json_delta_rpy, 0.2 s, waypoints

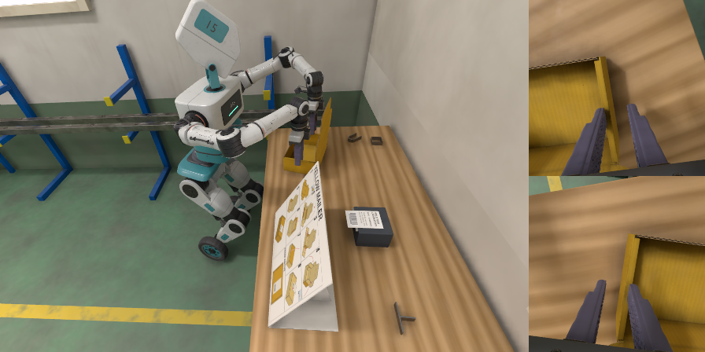R 493 -114 85, 1 2 -100, 2 100 2, 30. L 499 144 85, 1 -1 -100, 2 100 -1, 30. Base. Camera 722 -1038 820, -30 70 -65, 94 34 -7

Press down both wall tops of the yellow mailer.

{"right": {"position": {"x": -0.1, "y": -1.1, "z": -10.5}, "rotation": {"roll": -1.2, "pitch": 0.7, "yaw": -0.1}}, "left": {"position": {"x": -0.1, "y": 2.0, "z": -7.5}, "rotation": {"roll": 0.8, "pitch": 0.8, "yaw": 0.0}, "grip": 0.24}, "base": {"forward": -0.1, "left": -0.1, "turn_left": 0.0}}
